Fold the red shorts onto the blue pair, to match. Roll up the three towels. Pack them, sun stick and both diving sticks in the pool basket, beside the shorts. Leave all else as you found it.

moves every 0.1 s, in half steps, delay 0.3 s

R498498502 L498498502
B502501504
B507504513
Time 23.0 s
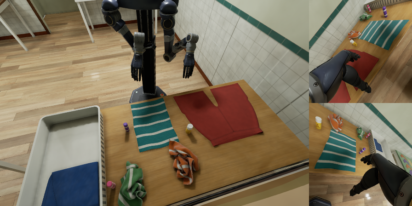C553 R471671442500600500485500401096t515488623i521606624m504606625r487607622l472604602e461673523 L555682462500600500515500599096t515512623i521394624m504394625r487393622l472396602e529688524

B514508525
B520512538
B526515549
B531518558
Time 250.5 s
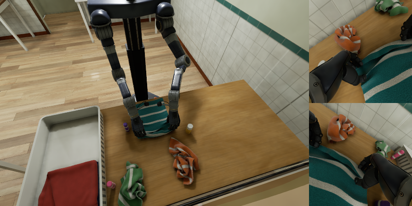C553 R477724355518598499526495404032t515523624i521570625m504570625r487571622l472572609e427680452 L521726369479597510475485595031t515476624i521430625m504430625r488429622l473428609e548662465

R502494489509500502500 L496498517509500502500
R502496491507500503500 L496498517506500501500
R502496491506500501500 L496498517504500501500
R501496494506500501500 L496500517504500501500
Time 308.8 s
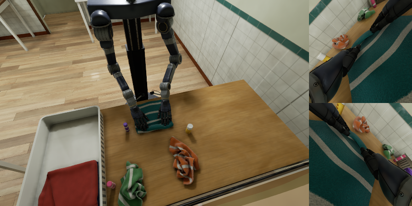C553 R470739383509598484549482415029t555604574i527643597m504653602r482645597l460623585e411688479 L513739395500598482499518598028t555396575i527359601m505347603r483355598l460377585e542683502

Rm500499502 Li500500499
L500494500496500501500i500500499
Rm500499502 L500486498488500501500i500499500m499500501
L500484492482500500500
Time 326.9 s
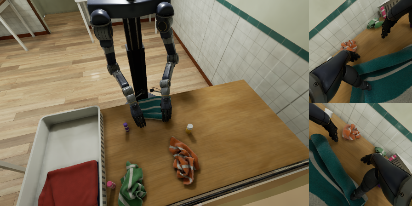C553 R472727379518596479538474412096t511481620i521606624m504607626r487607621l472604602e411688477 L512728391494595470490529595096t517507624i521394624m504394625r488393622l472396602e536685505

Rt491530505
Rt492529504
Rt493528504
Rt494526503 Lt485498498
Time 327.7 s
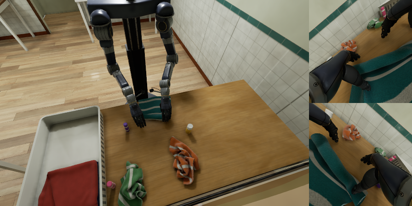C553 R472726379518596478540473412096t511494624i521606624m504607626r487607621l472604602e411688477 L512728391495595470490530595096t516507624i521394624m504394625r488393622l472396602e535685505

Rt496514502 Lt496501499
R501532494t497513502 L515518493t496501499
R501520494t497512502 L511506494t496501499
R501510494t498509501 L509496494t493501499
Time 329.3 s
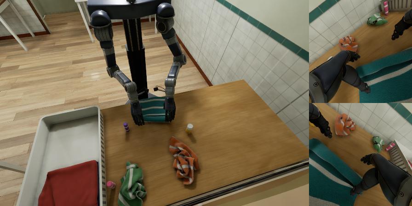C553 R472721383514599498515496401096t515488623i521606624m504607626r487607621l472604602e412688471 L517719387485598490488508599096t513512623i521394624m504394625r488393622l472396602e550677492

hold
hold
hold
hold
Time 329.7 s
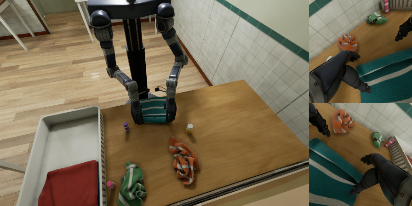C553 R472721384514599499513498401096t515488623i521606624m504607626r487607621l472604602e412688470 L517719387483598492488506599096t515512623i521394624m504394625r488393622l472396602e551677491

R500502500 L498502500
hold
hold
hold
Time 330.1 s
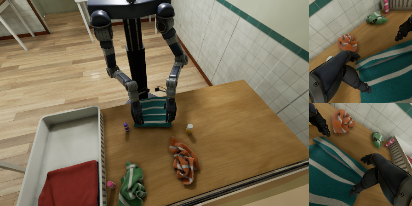C553 R472721384514599499513498401096t515488623i521606624m504607626r487607621l472604602e412687470 L517719387484598492488506599096t515512623i521394624m504394625r488393622l472396602e551677490

hold
hold
hold
hold
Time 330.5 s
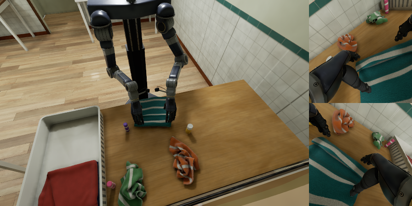C553 R472721384514599499513498401096t515488623i521606624m504607626r487607621l472604602e412687470 L517719387484598492488506599096t515512623i521394624m504394625r488393622l472396602e551677490

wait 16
R499500494504502499500t500507501i500490501m500494499r500493500l500496502 L498500492502502500500t500488502i500511502m500506500r500506500l500504502
R499498486506504499500t500513501i500484501m500488499r500487500l500491505 L499500484506504501500t500482502i500517502m500512500r500512500l500509505
R501498484506504499500t500514501i500486501m500488500r500487500l500493504 L498500480508506500500i500515501m500512500r500511500
R499500484506506499500i500488500m500487500r500487500l500494503 L497500478508506500500t500489500i500511500m500512500r500511500l501506503e515474458
R499498486508506498500i500488500m500487500r500487500l500490503 L498500480508504500500t500489500i500511500m500512500r500511500l501510503e513474458
R499498486508506498500i500489500m500488500r500487500l500489502 L498500480508504500500t500488500i500511500m500512500r500511500l501511502
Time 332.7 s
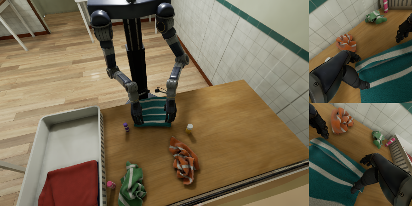C553 R472721381514599503511501401080t515498624i521591625m504596625r487595621l472597606e413687466 L517720384483599497490502600074t515496625i521410626m504405625r488404622l472403606e553674485

R499498484506506499500t500502498i500488500m500488500r500488500l500489501 L496500480506504501500t500489500i500511500m500512500r500511500l500511501
R499498484506504499500t500509499i500495500m500488500r500488500l500488500 L496500480506506501500t500491500i500505500m500512500r500512500l500512500
R499498484506504499500t500511500i500495500m500490500r500495500l500489500 L498500480508506500500t500497500i500506500m500510500r500512500l500511500
R499498486506506499500t500512500i500496500m500495500r500496500l500495500 L498500480508504500500t500498500m500505500r500505500l500505500
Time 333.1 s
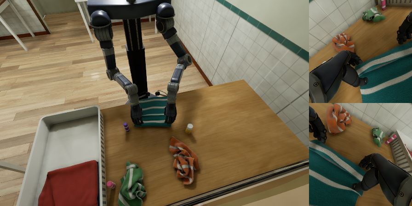C553 R472721378516598507506507400059t515504624i521576625m504580625r487579621l472584609e414686461 L516720379483598503494495600047t515483625i521423626m504420625r488418622l473416609e554669476

R499498486506506501500t500512500i500497500m500498500l500497500 L498500480506504501500m500500499r500503500l500503500
R499498486508504498500t500506499i500496499m500498499 L498500480506504501500t500491498i500505499m500502499
R499498484508504498500t500501500i500499500m500499500 L496500480508504500500t500498499i500502499m500501500
R499498484506506499500t500503500i500498500 L496500482508506500500t500494499i500503499m500503500
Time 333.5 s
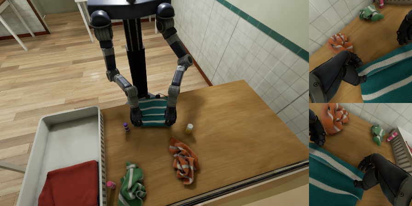C553 R472721374516598512502512401037t515519624i521571625m504571625r487572621l472574609e415684455 L516721374483598510498489599035t515479625i521429626m504428625r488428622l473426609e554664469

Rt501512498i500494499m500498500 L498498490t500503501i500498501m500500501
Rt500502500i499500500m499500500 Li500498501
Ri500503500
hold
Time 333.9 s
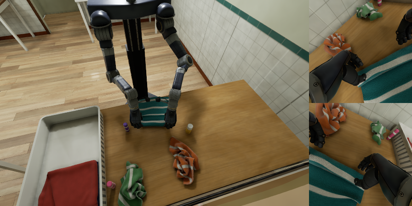C553 R472721371518597516499516401029t515525624i521567625m504570625r487571621l472573609e416683451 L515721370483597516501484599028t515474624i521432625m504430625r488429622l473427609e551661462

hold
hold
hold
hold
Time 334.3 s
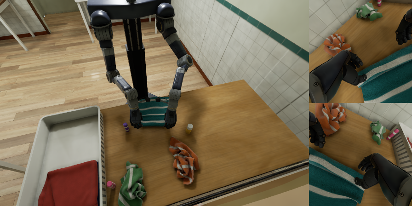C553 R472721371518597516499516401032t515523624i521570625m504570625r487571621l472573609e416683451 L516721371483597516501484599032t515477625i521430626m504430625r488429622l473427609e552661462

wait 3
L498496502
R498498502
hold
L500498502
hold
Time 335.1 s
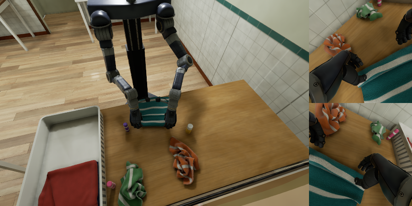C553 R472721371518597516499516401032t515523624i521570625m504570625r487571621l472573609e416683451 L515721371483597516501484599032t515477625i521430626m504430625r488429622l473427609e552661463

R498500502 L500500502
R498510500 L498510502
R500520500500500502500 L498520502
R500524502 L498524502
R500522502 L498522500
R498520502 L498520502
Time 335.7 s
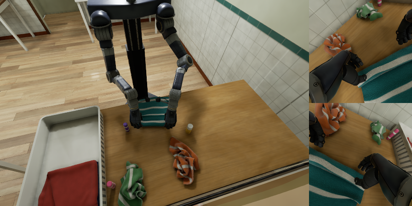C553 R472722371518597516499516401032t515523624i521570625m504570625r487571621l472573609e416683452 L516722371483597516501484599032t515477625i521430626m504430625r488429622l473427609e551661463

R498518500 L498518502500498500500
R498516500 L500516502
R500514502 L500514502
L498508502
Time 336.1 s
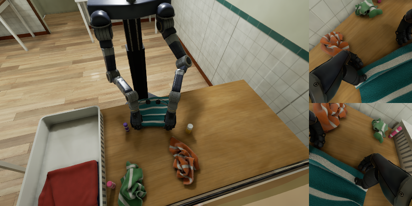C553 R472728371517597516499516401032t515523624i521570625m504570625r487571621l472573609e416683452 L516727371483597516501484599032t515477625i521430626m504430625r488429622l473427609e549662462

R498502502 L498502502t499500500
hold
hold
hold
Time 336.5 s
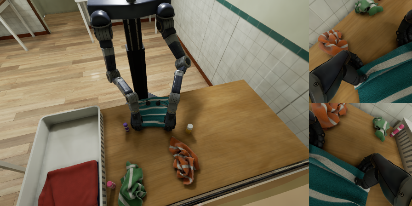C553 R472730371517597516499516401032t515523624i521570625m503570625r487571621l472573609e416683453 L515730371482597516500484599032t516477625i521430626m504430625r488429622l473427609e548663462

R500500502 L498502502
R500502502
R500504502 Lt498499499
R501506504t500500501 L501502504
Rm501501501
L500502502
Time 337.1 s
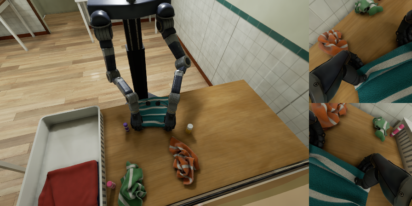C553 R472730371517597516499516401032t515523624i521570625m504570625r487571621l472573609e416683453 L515730371482597516500484599032t515477624i521430626m504430625r488429622l473427609e548663462

hold
Rm500502501
Rt500506500i500497501m500497501r500496500l500496500 Lt499497501i500505500m500505500r500505500l500504500
Rt500507500m500496501l500495500 L500502502498502498500t500497501i500506500r500506500l500505500
R501506506500500500500t500507499i500495500m500496500r500495500l500495500 L502502502496502499500t500496501i500506500m500506500r500506500l500505500
R501506506498500500500t500507499i500493499m500495500r500496500l500495500 L503504503t500494500i500506500m500506500r500506500l500505500
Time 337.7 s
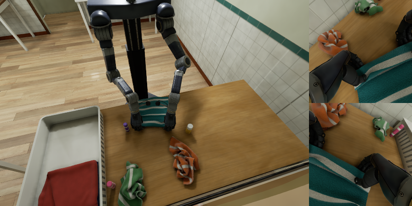C553 R472730371517597515499516401031t515524625i521570625m504569625r487571621l472573609e416683453 L515730371482597516500484599032t515477624i521430626m504430626r488429622l473427609e548663462

R499506504496500501500t500507499i500493499m500495500r500496500l500495500 L501504504496500499500t499494500i500506500m500506500r500506500l500505500
R499506504496500501500t500503500i500495500r500496500l500495500 L501504504494500499500t498493500i500506500m500506500r500506500l500505500
R499506504496500499500t500500499i500496500m500495500r500495500l501495500 L501506504t498492499i500507499m500506499r500506499l500505500
R499506504496500499500i500495500m500494500r500495500l501495500 L501506504496500501500t498496499i500507500m500506500r500506499l500505500
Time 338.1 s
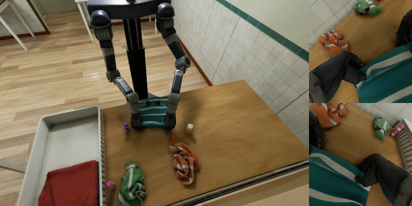C553 R472731371517597514499515401020t515529625i521563625m504564625r487565621l472566609e416684454 L515730371483598514501486599021t517473625i521438626m504438626r488437622l472434609e549664464

R499506504496500501500i500495500r500495500l500495500 L501506504i500506500m500505500r500506500l500505500
R501506504496500501500i500495500m500494499r500495500l500495500 L501506504496500499500i500506500m500505500l500505500
R501506504496500501500t499500500i500494500m500494499r500495500l500495500 L501506506496500499500i500507498m500506499r500505500l500505500
Ri500494499m500494499r500495500l500495500 Lm500507499r500506500l500505500
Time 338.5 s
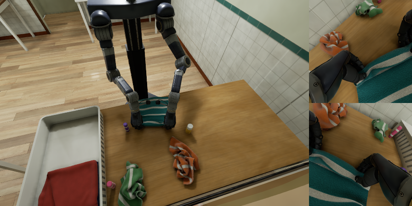C553 R472731372518598511499512401015t516528624i521558626m504559626r487559621l473560609e416684455 L515730371482598511501489599012t516472625i521446626m504444626r488444621l472440609e549665465

Ri500493499m500495500r500495500l500495500 L501506504t499495499i500501500m500504499r500506500l500506500
Ri500494499m500495500r500495500l500495500 Lt500482496i499505498m500504498l501505500
Rm500495500r500495500 Lt501470490i498512495m501506496
Rt500508499i499495498m500498499 Lt503464485i498517492m501508495r500501499
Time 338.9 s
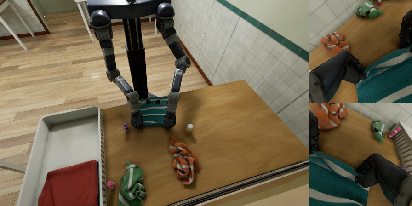C553 R472731372517598509499509400010t516528624i521553626m504553625r487553622l472553609e416684456 L515730371483598509501491600006t516473625i521453624m504450626r488450622l472447609e549666466

Rt501521495i498489496m500496497 Lt502466485i496518491m501509495
Rt503532489i498484493m501493496 Lt502466485
Rt503534487i498481492m501492496
R498508502m501491496 Lm501510496
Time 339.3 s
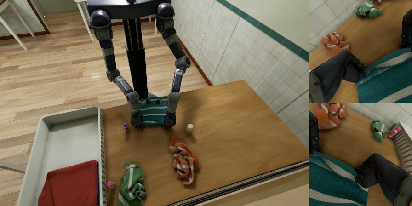C553 R472731371517598509499510400007t516528624i521550626m504550626r487548622l472549609e416684456 L516730371483598509501491600001t517467625i523452625m504450625r488453622l473451609e549666466

R498506500t503531487i499481491 L500502502
R501500494498498500500m500490495 L502498498498498500500
R502494483496496499500 L505492493498494498500t502466485m500510495
R504492479496494499500t503532487m500489495 L505490493498492498500
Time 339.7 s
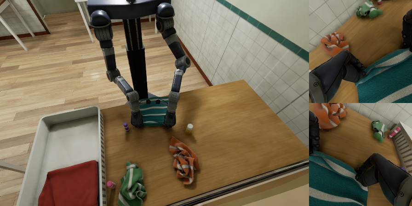C553 R472731372517598509499510400002t516532624i521549625m505550626r487548622l472549609e416684456 L516730371483598509501491600001t517467625i522451625m505451626r488453622l473451609e549666466

R504490479496492501500 L504488491496492501500
R505490476496492501500 L506490490496492501500
R507492478496490499500t503532486 L507492492496492499500
R507492478496490499500 L507492492498492498500
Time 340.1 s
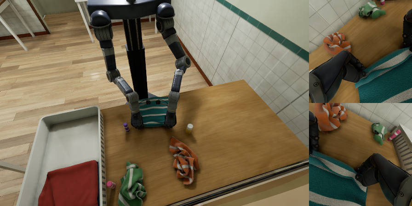C553 R473729368517598508503508400001t516533624i521549625m503549626r487548622l472549609e416683453 L517729369483598507497493600001t517466625i522451625m505451626r488453621l473451609e549666466

R507492476496492499500 L507492492498490500500
R507494476496492499500 L506494490498490500500
R507496476498490498500 L506496490498490498500
R507496476498490500500 L507498492496490499500
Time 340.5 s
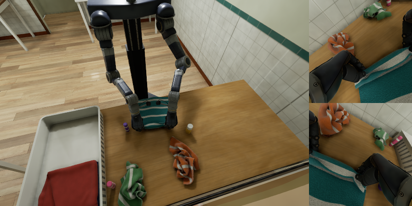C553 R475728362517598507510505401000t516534624i521549625m503549626r487548622l472549609e417682448 L518727367482598503490495599001t516466625i522451625m505451626r488453621l473451609e549665466

R507498478496490501500 L507498492496492499500
R510498479496490499500 L507498492496492499500
R509498477496490499500 L507496492496490499500
R509498477498490498500 L505498495498490500500
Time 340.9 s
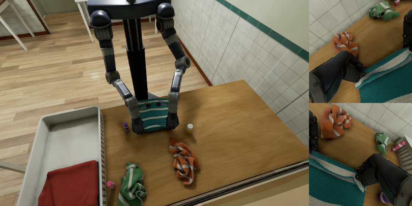C553 R477727357516599506517503402000t517534624i521550625m503549626r487547622l472549609e418679443 L520727364483598500483497598001t516466625i522451625m505451626r488453621l473451609e548665465

R508498480498492498500 L505498495498490500500
R504498489498496498500 L505498495
R502498498 L500500500
hold
